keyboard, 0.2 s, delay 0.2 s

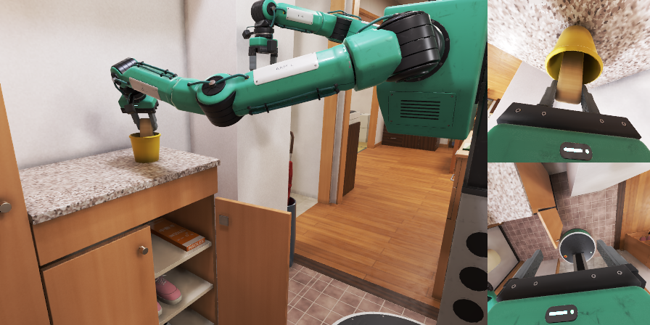R 70 -1 1154, 0 100 0, 62 0 78, 110. L -334 168 1070, 5 85 53, -99 0 10, 44. Camera 614, 0 27 96, 100 0 0

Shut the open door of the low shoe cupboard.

L> z20
